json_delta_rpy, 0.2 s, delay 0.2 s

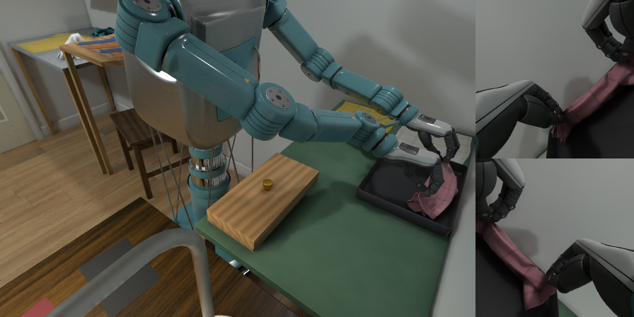R 677 28 76, 53 -7 -85, 84 -8 53, 0, tips 15 39 123, 19 48 124, 3 45 124. L 699 192 75, 53 -6 -85, -83 18 -53, 0, tips 16 -43 125, 21 -57 125, 4 -53 126. Base. Camera 554 -647 552, -43 67 -60, 84 54 -1

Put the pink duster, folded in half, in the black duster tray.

{"right": {"position": {"x": -11.9, "y": 1.6, "z": -6.8}, "rotation": {"roll": 0.0, "pitch": -0.6, "yaw": 0.0}}, "left": {"position": {"x": -11.1, "y": 1.7, "z": -7.7}, "rotation": {"roll": -0.2, "pitch": -0.4, "yaw": -0.1}}}
